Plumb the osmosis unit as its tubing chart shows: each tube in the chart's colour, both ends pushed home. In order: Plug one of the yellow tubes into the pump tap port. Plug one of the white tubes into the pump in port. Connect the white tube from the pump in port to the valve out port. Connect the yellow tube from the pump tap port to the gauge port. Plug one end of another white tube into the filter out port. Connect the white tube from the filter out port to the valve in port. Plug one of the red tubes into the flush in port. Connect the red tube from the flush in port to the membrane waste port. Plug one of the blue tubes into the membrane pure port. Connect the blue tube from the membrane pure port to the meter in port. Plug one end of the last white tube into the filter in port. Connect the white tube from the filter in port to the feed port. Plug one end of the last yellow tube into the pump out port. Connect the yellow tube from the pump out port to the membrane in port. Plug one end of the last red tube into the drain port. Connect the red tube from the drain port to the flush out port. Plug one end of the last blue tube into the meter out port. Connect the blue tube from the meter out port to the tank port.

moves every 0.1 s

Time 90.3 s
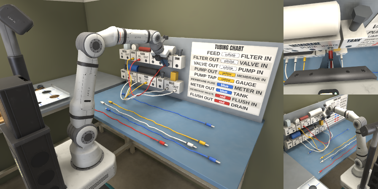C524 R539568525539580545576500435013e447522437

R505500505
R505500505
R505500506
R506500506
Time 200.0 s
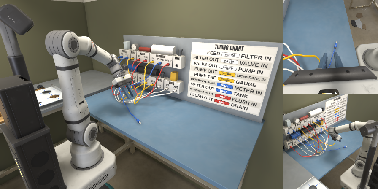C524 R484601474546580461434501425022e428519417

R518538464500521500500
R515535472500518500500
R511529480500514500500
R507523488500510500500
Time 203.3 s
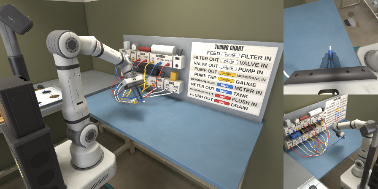C524 R499597463538580455424500435013e428519418

R516451515499485499500
R519460517500483499500
R521469518500480500500
R522478520500477500500
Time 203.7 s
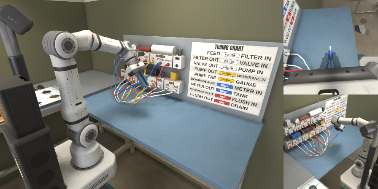C524 R506582470548580464441500420013e426519415

R524484521500476499500
R524486521500475499500
R524486521500475499500
R524486521501475499500
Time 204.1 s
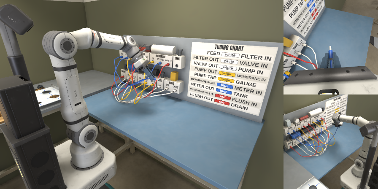C524 R516576479558580484474499404013e426519415

R525486522501475500500
R525487522500475500500
R525488522500475499500
R524488522501474499500
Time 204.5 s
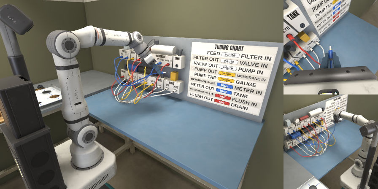C524 R528569490559580509516500401013e427519418

R524488523501474499500
R525490524500475499500
R525492524500476499500
R524494523500476500500
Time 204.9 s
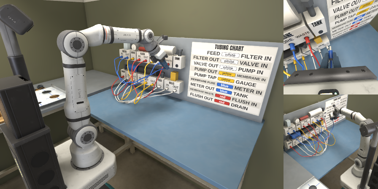C524 R538566500552580531551500414013e434519424

R523497522500478500500
R521501521500481499500
R519504519500484499500
R514506515500489500500
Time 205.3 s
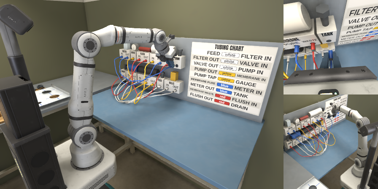C524 R547566509542580543572500431013e445521431

R510507510500493500500
R505505506500496499500
R503502503
R501501502500499500500
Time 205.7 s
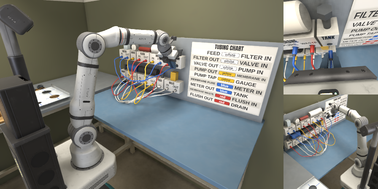C524 R549568512540580545575500434013e449522433

hold
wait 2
R500499500
R501499502
R502500503
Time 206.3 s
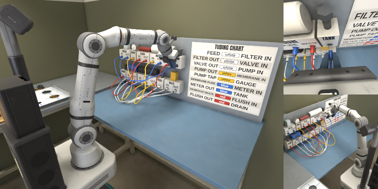C524 R549568512539580546576500435013e449522434

R503500504
R503499504
R504500504
R504500504
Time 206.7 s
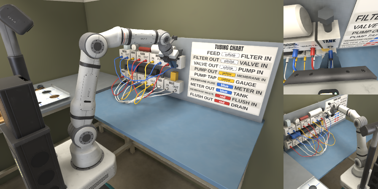C524 R551568514539580545576500435013e451522435

R504500505
R504500505
R505500506
R505500505
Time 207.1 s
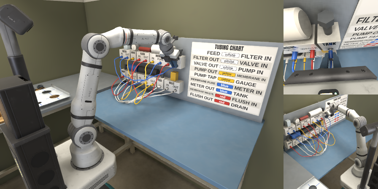C524 R552568515539580545576500435013e453523436

R505500506
R506500507
R507500508
R506500508
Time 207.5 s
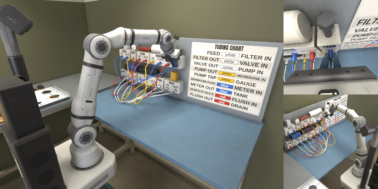C524 R553568516539581544576500435013e455524438

R501501501500500500500
R501500501501500499500
hold
hold
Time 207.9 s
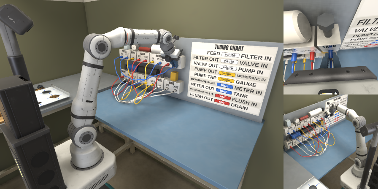C524 R553568516539581545576500435013e454524437

hold
hold
R500500501502500499500
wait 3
R500500500500500500521
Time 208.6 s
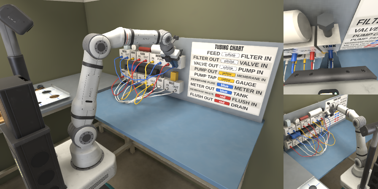C524 R553568516539580546576500435013e454523437

hold
hold
hold
R500499500
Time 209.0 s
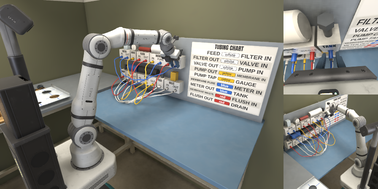C524 R553568517539580546576500435031e454523437

hold
R497496497
R492491493
R486486488
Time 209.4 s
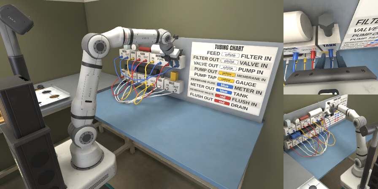C524 R552567516539580546576500435034e452523436

R480484485
R474482481
R469481478
R466481474
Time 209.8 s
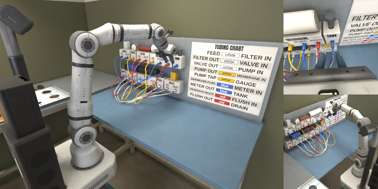C524 R543560508540580546576500434034e441520428

R466482470
R470484470
R476487474
R483491481
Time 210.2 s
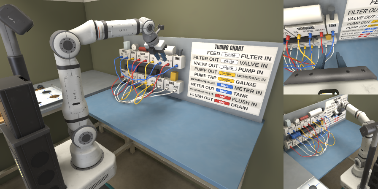C524 R528552495540579546576500434034e427519419

R489495488
R494497494
hold
hold
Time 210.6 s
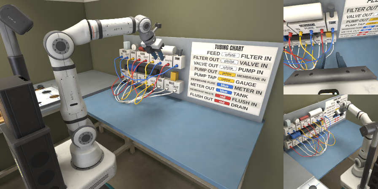C524 R525551491539580546576500435034e424519416

hold
hold
hold
hold
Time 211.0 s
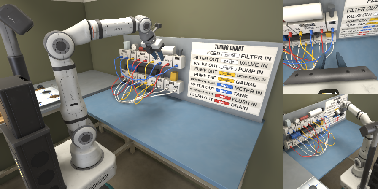C524 R525551491539580546576500435034e424519416

hold
hold
hold
hold
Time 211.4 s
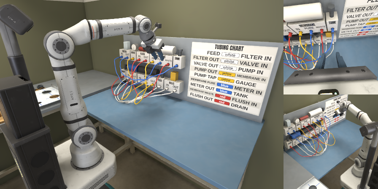C524 R525551491539580546576500435034e424519416

done
